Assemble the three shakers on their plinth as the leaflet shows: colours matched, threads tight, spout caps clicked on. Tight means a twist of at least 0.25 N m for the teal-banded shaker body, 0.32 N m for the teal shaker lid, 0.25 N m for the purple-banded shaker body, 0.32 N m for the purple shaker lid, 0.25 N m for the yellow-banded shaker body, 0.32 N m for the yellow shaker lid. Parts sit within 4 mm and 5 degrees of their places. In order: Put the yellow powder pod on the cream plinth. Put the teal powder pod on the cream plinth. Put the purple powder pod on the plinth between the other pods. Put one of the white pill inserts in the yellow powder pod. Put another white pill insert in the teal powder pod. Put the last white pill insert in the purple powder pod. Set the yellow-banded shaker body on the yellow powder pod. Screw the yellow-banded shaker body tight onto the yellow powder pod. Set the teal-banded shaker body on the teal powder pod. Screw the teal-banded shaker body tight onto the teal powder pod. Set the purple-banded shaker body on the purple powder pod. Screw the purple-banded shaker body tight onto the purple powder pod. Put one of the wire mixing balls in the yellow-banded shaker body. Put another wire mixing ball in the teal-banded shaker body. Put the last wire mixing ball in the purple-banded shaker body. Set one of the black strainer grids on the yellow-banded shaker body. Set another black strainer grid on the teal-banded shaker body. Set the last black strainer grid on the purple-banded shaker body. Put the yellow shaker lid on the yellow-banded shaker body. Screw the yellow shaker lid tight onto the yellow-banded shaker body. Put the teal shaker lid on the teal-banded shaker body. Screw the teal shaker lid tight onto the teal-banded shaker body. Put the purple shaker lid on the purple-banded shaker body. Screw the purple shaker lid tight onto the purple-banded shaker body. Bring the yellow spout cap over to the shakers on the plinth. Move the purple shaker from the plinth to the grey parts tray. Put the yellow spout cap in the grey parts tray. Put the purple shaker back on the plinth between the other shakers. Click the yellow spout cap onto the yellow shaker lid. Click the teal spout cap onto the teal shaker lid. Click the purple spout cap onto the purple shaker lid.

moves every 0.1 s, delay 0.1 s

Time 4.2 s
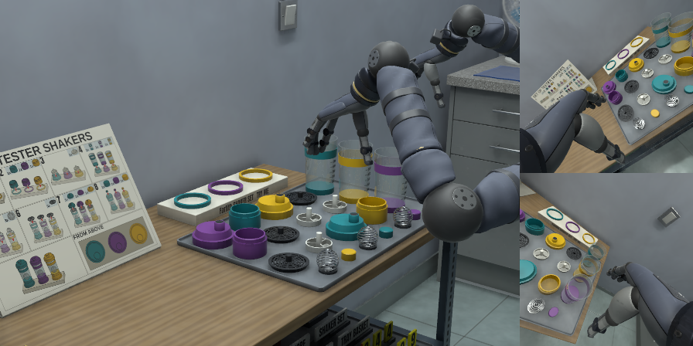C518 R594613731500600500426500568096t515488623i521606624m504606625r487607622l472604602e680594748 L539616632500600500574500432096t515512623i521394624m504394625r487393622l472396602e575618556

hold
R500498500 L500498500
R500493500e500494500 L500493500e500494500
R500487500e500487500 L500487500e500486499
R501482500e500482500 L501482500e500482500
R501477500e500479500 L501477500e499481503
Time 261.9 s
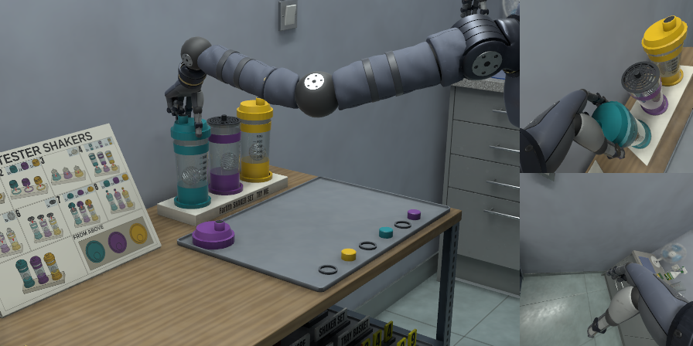C518 R642572801500600500478500598096t515488623i521606624m504606625r487607622l472604602e721554766 L457628728499600500528500404090t517506624i524401626m506401625r490458560l478460554e527592665

L500504501500511499500t500501500i499500500m499500500r500500501l500500501
Lt500502500i499498500m499498500r500500501l500501501
L499503500t500502500i500497499m500497500
L500501500t500502499i500497499m500496500
L500499500t500503499i500496499m500495500r500500502l500500501
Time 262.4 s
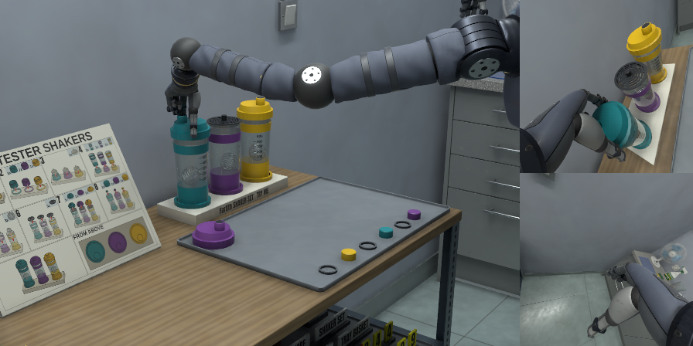C518 R641572801500600500478500598096t515488623i521606624m504606625r487607622l472604602e721554766 L457628728500600500519500402096t517510624i524399626m506397625r490458560l478460555e527591668

L500496500500492499500t499503499i500495498r500501503l500500502e502506493
L500493500500479500500m501498500l501501504e503515481
L501493500500468500500m501499500r500500502l501501503e506520477
L501495500500460500500r500500502l500500502e507521484
L501498500501455500500l500500501e507519491
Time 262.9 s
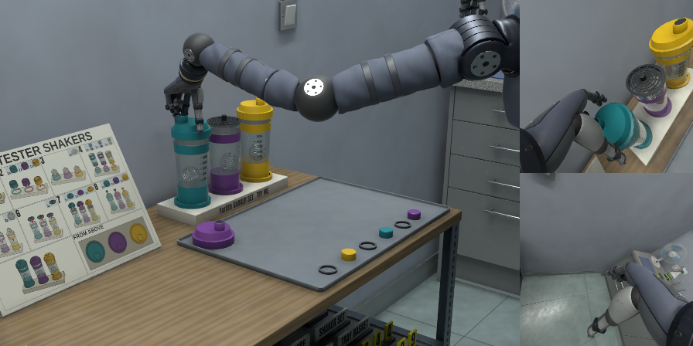C518 R641572800500600500478500598096t515488623i521606624m504606625r487607622l472604602e721554766 L457626728500600500559500420096t516513623i524395624m506394625r490458564l479461559e529598660

L500500501501452500500
L500501501500450500500r500501501
L500500501500450500500
L501500501500450499500r500501501
L501502500500449499500
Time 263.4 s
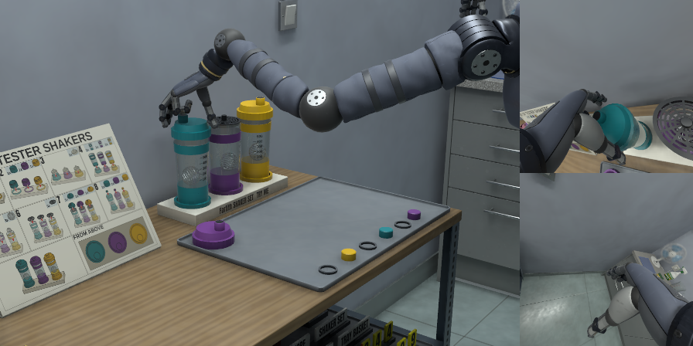C518 R641572801500600500478500598096t515488623i521606624m504606625r487607622l472604602e721554766 L457626728500600501600500499096t516513623i524394624m507394626r490459565l479461559e531602668

L500504501499450500500r500500501
L500506501499453500500
L501506501499460499500t499495502i500509502m500505500
L502505500499477499500t499489502m500511500
L502503500i500508501
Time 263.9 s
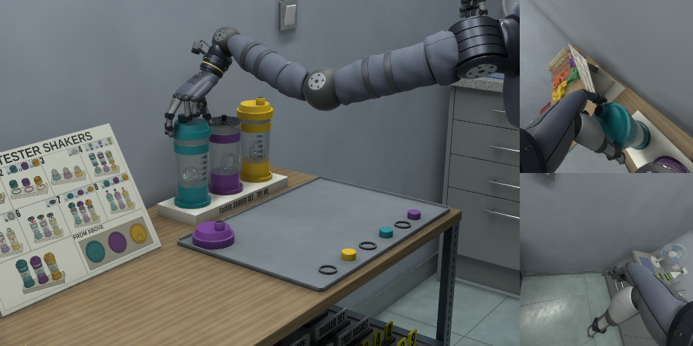C518 R641572801500600500478500598096t515488623i521606624m504606625r487607622l472604602e721554766 L457628728500600501574500567093t515508624i524401625m506399625r490460566l479461559e535596691

L501502499t500499500i499500500m500504500
Lt501491502i499504501m500503500r500500499
Lt501476503i499511502m500510500r500500497l500499498
Lt501461502i499519502m500517500l501500497
L500502500500504500500t501460501i499520502m499519500r500500497l501499497
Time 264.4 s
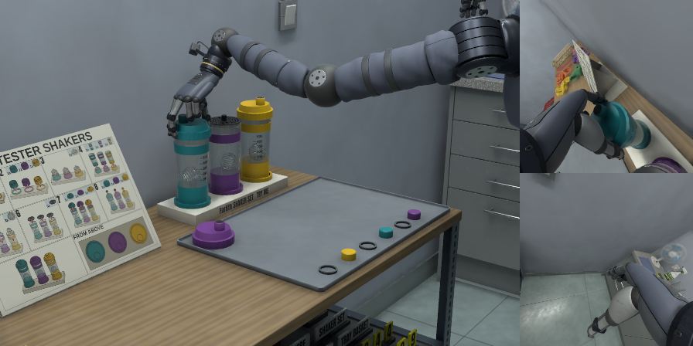C518 R641572801500600500478500598096t515488623i521606624m504606625r487607622l472604602e721554766 L457629728500600500574500568089t516505625i524401626m507401625r490459564l479461557e535595691

L500504499500518500500t500461500i498521502m499520499r500500497l501499498
L499505499500533500500m500520499r500500497l501499498
L499506499500544500500r500500497l500500498
L499506499499549500500r500500497l500500498
L500506499499551500500
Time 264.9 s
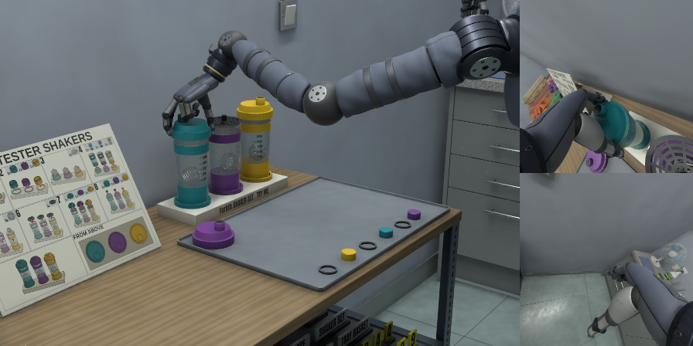C518 R642572800500600500478500598096t515488623i521606624m504606625r487607622l472604602e721554766 L457629728500600500599500513088t516505625i524402626m506402625r490460559l479460554e532603672

L499506499500551500500i499520501r500499497l500499498
L499506500500551500500
L499506500500550500500
L498505499500549500500t498461499r499499499l500499499
L498505500500547500500e495485503
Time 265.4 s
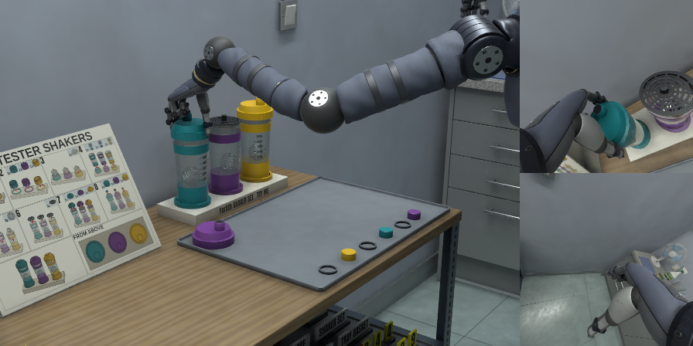C518 R642572800500600500478500598096t515488623i521606624m504606625r487607622l472604602e721554766 L457629728500600500569499428088t516505625i524402625m506402625r490458557l478459552e530600659

L498505500501541500500e495484512
L498505500501535500500
L499505500500529500500t499475502i499513502m500513500
L499503500500517500500t500494501i500503500m500503500
L499501500t500501500i500499500m500499500
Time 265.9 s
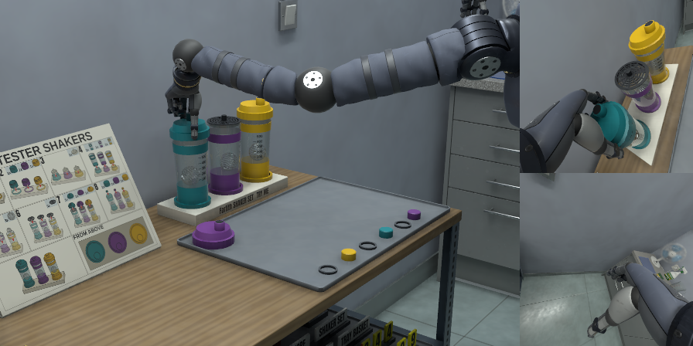C518 R641572801500600500478500598096t515488623i521606624m504606625r487607622l472604602e721554766 L457629728500600500519500402090t515507624i524402625m506401625r490458556l478458551e528592669

L499501500t500502500i500498500m500497500
L499500500t500502500i500498501m500496500
L499497500t500503499i500494499m500495500r500500501l500500501
L500494500500496500500t500503499i499494499m500495500r500500503l501502503
L500492500500483500500r500501503l501503504e503514486
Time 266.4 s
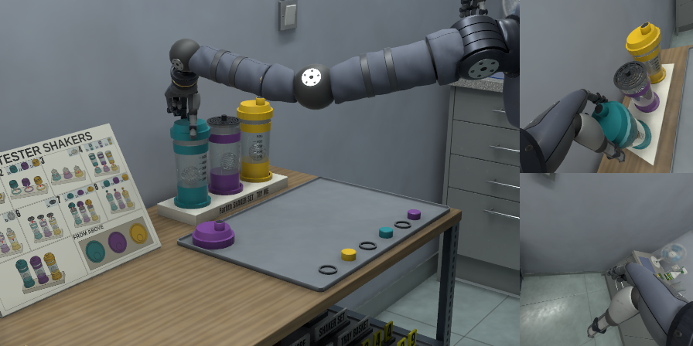C518 R641572801500600500478500598096t515488623i521606624m504606625r487607622l472604602e721554766 L457628728500600500524500403096t515511623i524394624m506395625r490458558l478459553e527591668

L500492500500470500500i499499500r500502507l500501504e505520478
L501495499500461500500r500501505l500500503e506519476
L501497499500455500500r500500504l500500503e505515482
L501500500500452500500r500500502
L501500502500451500500r500500502l500500502
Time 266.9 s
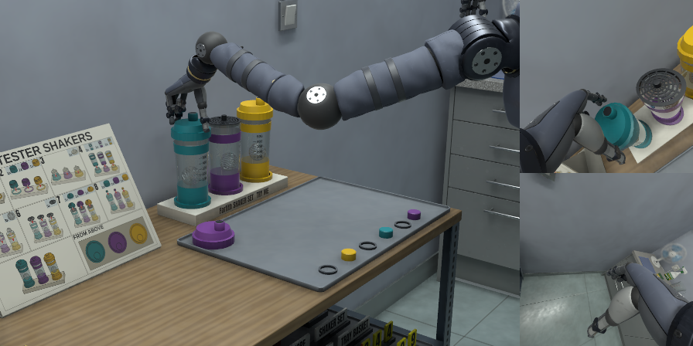C518 R641572800500600500478500598096t515488623i521606624m504606625r487607622l472604602e721554766 L457626728500600500581500441096t515512623i523394624m506394625r490460564l478460558e530600659

L500500502500450500500
L500500501500450500500l501500501
L500502500500450500500
L500503500500450500500
L501505501500452500500
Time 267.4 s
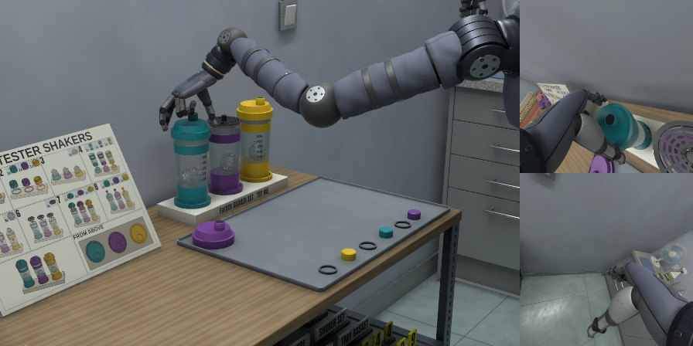C518 R641572801500600500478500598096t515488623i521606624m504606625r487607622l472604602e721554766 L456627728500600501595500531096t515512623i523394624m506394625r490460566l479460559e532601676

L501506501499456499500t500494501i500505501m500502500
L501506501499472499500t500490501i500508501m500511500
L502504500499489500500i500507501
Lt500497500i500505500m500505500
Lt500487502i500505501m500504500
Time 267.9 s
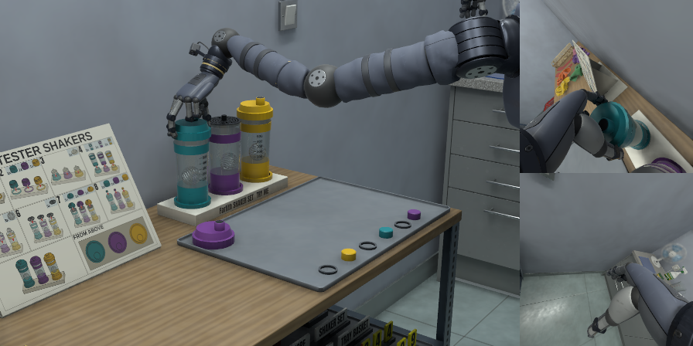C518 R641572801500600500478500598096t515488623i521606624m504606625r487607622l472604602e721554766 L457629728499600500573500568090t515506624i524401625m507400625r490460566l479460559e535596691

L500502500t500474502i499512502m500511501r500500497l500500498
Lt501463500i499516502m500516500
Lt501466500m500515500r500500497l501500497
L500503500500509500500t501456497i498522502m499521499r500500497
L500506499500525499500t501454496i498523502m499523499l501499498
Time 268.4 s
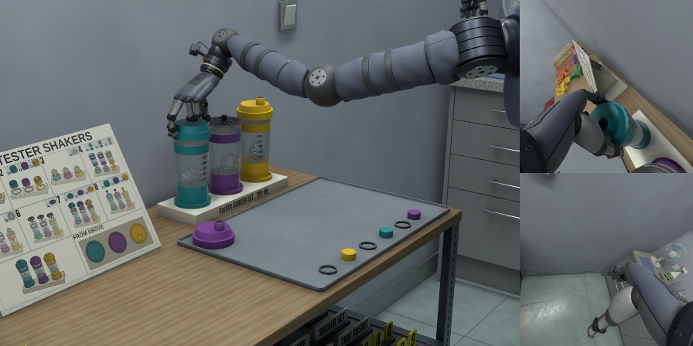C518 R641572801500600500478500598096t515488623i521606624m504606625r487607622l472604602e721554766 L457629729499600500580500560087t516503624i524401625m506400625r490460562l479460556e534597690

L499508498500538499500t501454496i498524502m500523499r500500497l500500498
L500509499500545500500i499524502l500500498
L499510499500548500500r500499497l500500498
L499511500499549499500
L498512500499549499500r500499498l500499498
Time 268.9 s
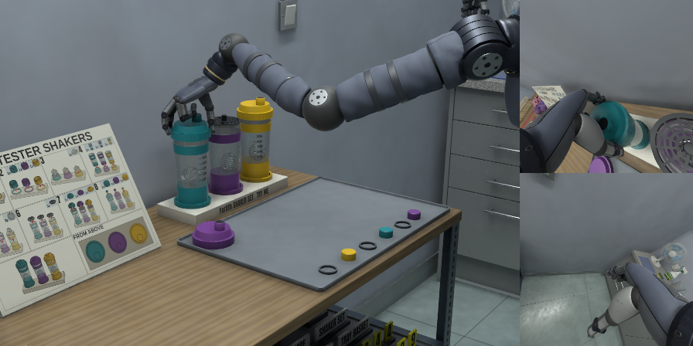C518 R642572800500600500478500598096t515488623i521606624m504606625r487607622l472604602e721554766 L457629728500600501599500489087t516503625i524402625m506400625r490459558l479460553e531603666

L498513499499548500500
L498513499500548500500t500453496r500499498
L497514500500548499500
L497514500499548499500t501453496i498523502l500499499
L497515501500547500500r499499499
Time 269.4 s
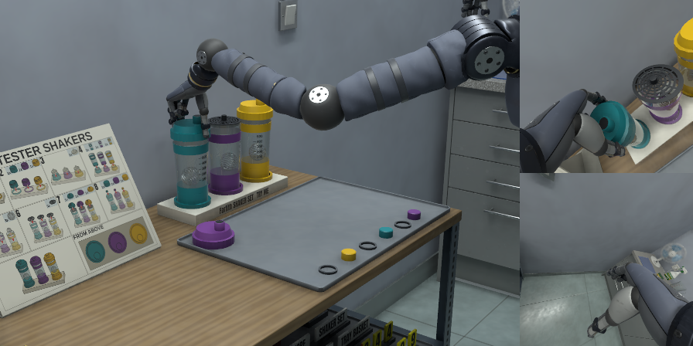C518 R642572800500600500478500598096t515488623i521606624m504606625r487607622l472604602e721554766 L457630728500600500555500416087t521503625i523401625m505401625r490458556l478459551e529598660

L498515501500541500500
L499514501500525500500
hold
hold
L499513501
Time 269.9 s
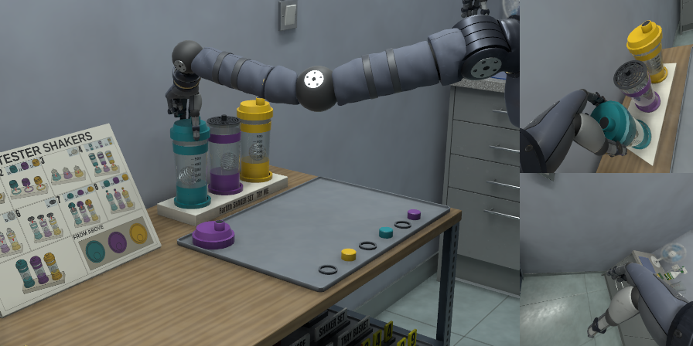C518 R642572800500600500478500598096t515488623i521606624m504606625r487607622l472604602e721554766 L457630728499600501521501402087t522503625i522401625m505401625r490457556l478458551e528593668

L499509501t496461498i500519502m501517500r500499500
L499504501499501499500t495467500i500516502m501514500
L499503501500492499500t495471500i501514502m501512500
L499502501500484500500t496479501i500510501m501509500
L500502500500487500500t502493501i499503500m500503500
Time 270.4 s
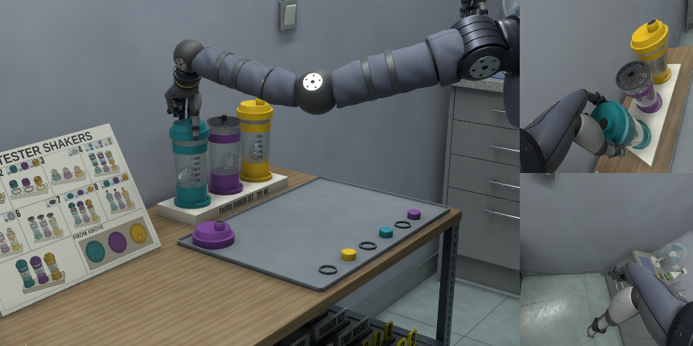C518 R641572801500600500478500598096t515488623i521606624m504606625r487607622l472604602e721554766 L457629728500600500532500405088t517503624i524401625m506400625r490457556l478458551e528595665

Lt505501500i498500500m499501500
Lt505502500i499498500m499499500
Lt503503500m499498500
Lt501503500i499500501m499496500
Lt497506499i500496500m500495501r500502503l501502502
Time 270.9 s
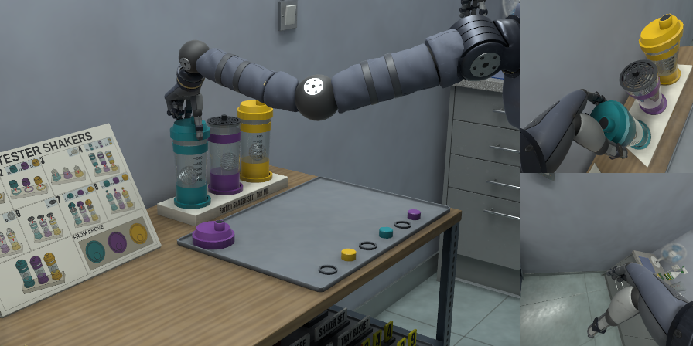C518 R641572801500600500478500598096t515488623i521606624m504606625r487607622l472604602e721554766 L457630728500600500536500407095t522508624i523398625m504397625r490457556l478458551e528596663

Lt495504499i501496499m501496500r500501503l500501503
Lr500502506l501502506
Lt497500500i501498499m501500500r500501503l500501504
Lt498500500m501500500r500500502
Li501497499r500500502l500500502
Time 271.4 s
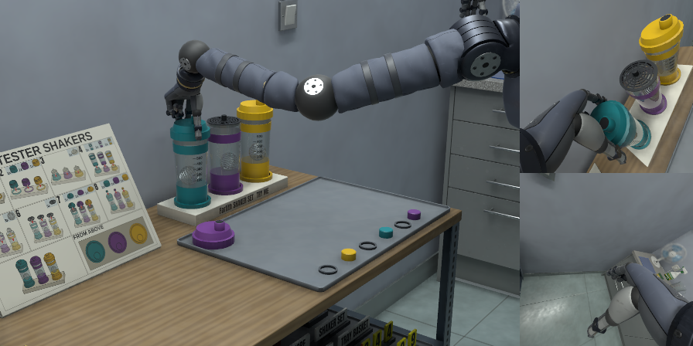C518 R641572801500600500478500598096t515488623i521606624m504606625r487607622l472604602e721554766 L457630728500600500536500407096t516512623i523397625m506394625r490459562l478461557e528596663

hold
L500499499i501496499r500500502
Li500499500r500500502l501500501
L500499500r500500502l501500501
hold
Lr500501501l500500501
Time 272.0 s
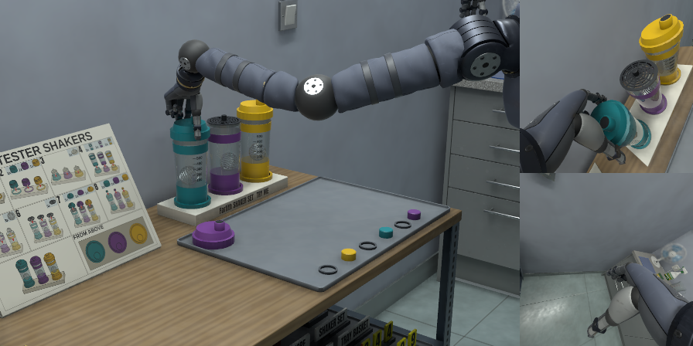C518 R641572801500600500478500598096t515488623i521606624m504606625r487607622l472604602e721554766 L457630728500600500536500407096t515512623i524395625m506394625r490459565l479461559e528595663

Li500499500
Lt500496501i500505501m500504500
Lt500490501m500511500
Li500506501
Lt499499500i500501500m500505500
Lt499494502i500503501m500501500
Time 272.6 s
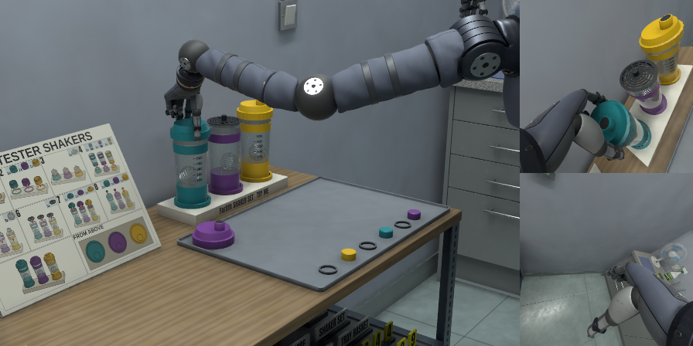C518 R641572801500600500478500598096t515488623i521606624m504606625r487607622l472604602e721554766 L457630728500600500536500407092t515507624i524399625m506400625r490460566l478461560e528596663

Lt500486503i499506502m500504501r500500497l500500498
Lt500480503i499508502m500507501l501500497
Lr500500497
Lt500483502i499510502m500508500r500500497l501499497
hold
Lr500500497l500500498
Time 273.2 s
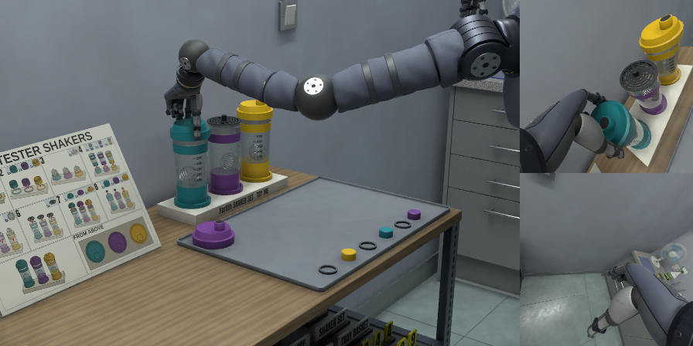C518 R641572801500600500478500598096t515488623i521606624m504606625r487607622l472604602e721554766 L457630728500600500536500407090t515505625i524400626m506400626r490460561l479460555e528595663

Lr500499497l500500498
hold
L501500499r500499497l500499498
L501500499501506500500
L500499500501510500500t500487502i499507501m500506500
L500499501500507500500t500496501i500502501m500502500r500500501
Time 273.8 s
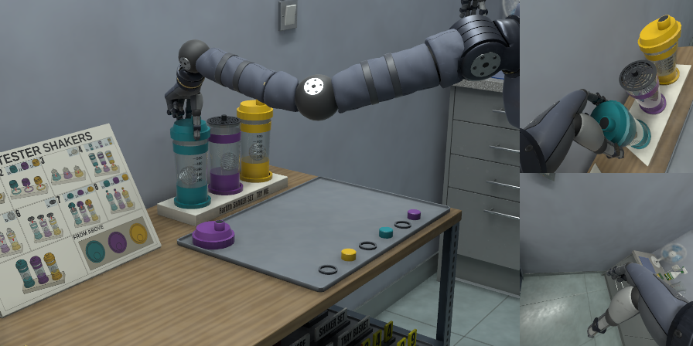C518 R641572801500600500478500598096t515488623i521606624m504606625r487607622l472604602e721554766 L457630728500600501531501405090t515505625i524400626m506400625r490459557l478459552e528594665

Lt500501500i500499500m500499500l500501501
L500499499500501500500t500502500i500498500m500498500
Lt500502499i500498499m500497500
L500500499t500503499m500495500
Lt500503499i500497499r500500503l501501502
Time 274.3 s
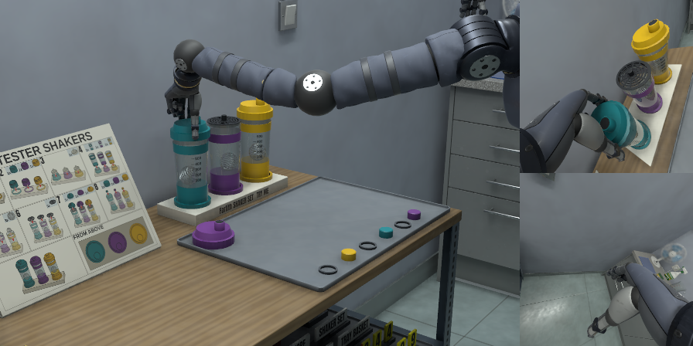C518 R641572801500600500478500598096t515488623i521606624m504606625r487607622l472604602e721554766 L457629728500600501526500404096t515509624i524397625m506397625r490459558l478460553e528594666

Lr500500504l501502503
hold
Lr500500502l500500502
Lr500500502l500500502
hold
Lr500500502l501500502
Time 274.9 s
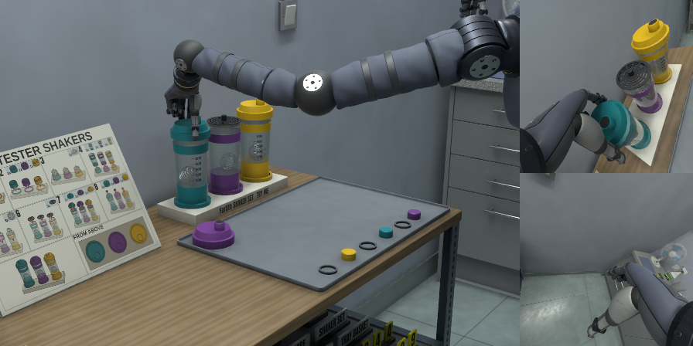C518 R641572801500600500478500598096t515488623i521606624m504606625r487607622l472604602e721554766 L457629728500600500527500404096t515512623i524394624m506394625r490459564l479462558e528594666

Lr500500502
Ll500499501
Lr500500502l500499501
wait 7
L500499500
hold
hold
hold
L501493500
L501484500
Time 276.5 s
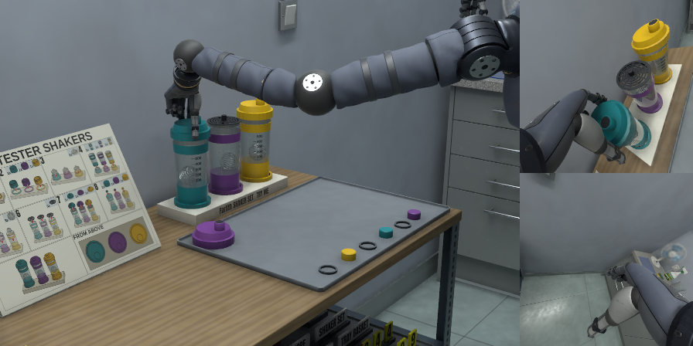C518 R641572801500600500478500598096t515488623i521606624m504606625r487607622l472604602e721554766 L457629728500600500527500404096t515512623i524394624m506394625r490459566l479461560e528593666

L501471499499500501500
L503462494
L508465477500503500500e498496485
L513476461501506499500e502507472
L515488453500507499500e505514469
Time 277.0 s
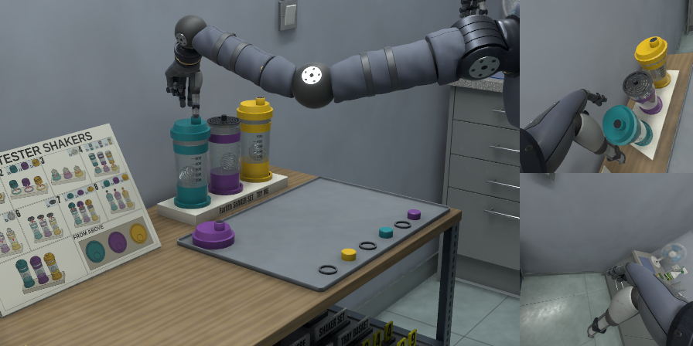C518 R641572801500600500478500598096t515488623i521606624m504606625r487607622l472604602e721554766 L459613722499600500524500403096t515512623i524394624m506394625r490459566l479461560e527591659

L516497451500507500500e508521472
L515513454500506500500e511525473
L514531459499506499500
L512545466499505499500
L509553473499504499500
